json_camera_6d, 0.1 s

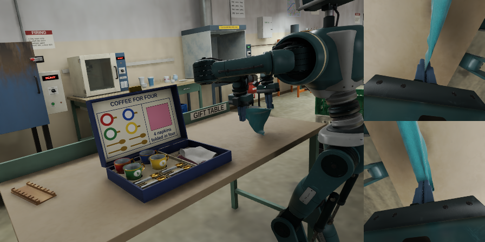R 476 -83 1438, 16 97 17, -67 -2 74, 2. L 292 -12 1273, 16 94 31, 69 12 -72, 2. Base. Camera 449, -10 -97 -24
{"right": {"position": [0.476, -0.083, 1.438], "rotation": [-0.725, 0.231, -0.649, -0.671, -0.022, 0.742], "gripper": 0.002}, "left": {"position": [0.292, -0.012, 1.273], "rotation": [0.708, -0.328, 0.626, 0.687, 0.115, -0.717], "gripper": 0.002}, "base": [0.000, 0.000, 0.000]}

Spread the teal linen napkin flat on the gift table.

{"right": {"position": [0.466, -0.073, 1.452], "rotation": [-0.726, 0.231, -0.648, -0.670, -0.025, 0.742], "gripper": 0.000}, "left": {"position": [0.282, -0.002, 1.287], "rotation": [0.707, -0.328, 0.626, 0.688, 0.117, -0.716], "gripper": 0.005}, "base": [0.000, 0.000, 0.000]}
